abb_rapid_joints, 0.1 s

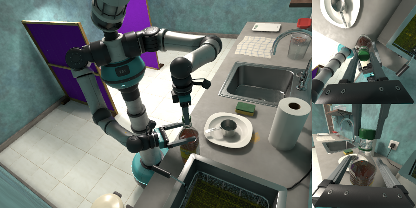R joints 30 -1 -31 72 -90 65 -76, 411 196 212, -5 99 -15, 100 5 1, 80. L joints 86 50 -75 102 -90 102 132, 411 193 293, 0 0 -100, 98 -17 0, 35. Torso joints 411. Camera 945 40 861, -76 7 -65, 24 96 -17
T_ROB_R: MoveAbsJ [29.8,-1.3,-30.8,72.2,-89.9,65.1,-76.4], vmax, fine, tool0;
T_ROB_R: g_MoveTo 80.0;
T_ROB_L: MoveAbsJ [85.7,49.7,-75.0,102.4,-90.0,102.2,132.4], vmax, fine, tool0;
T_ROB_L: g_MoveTo 35.4;
Set_torso [411.1];

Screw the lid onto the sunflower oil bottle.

T_ROB_R: MoveAbsJ [29.7,-1.8,-31.1,72.0,-90.3,64.2,-76.4], vmax, fine, tool0;
T_ROB_R: g_MoveTo 74.0;
T_ROB_L: g_MoveTo 0.0;
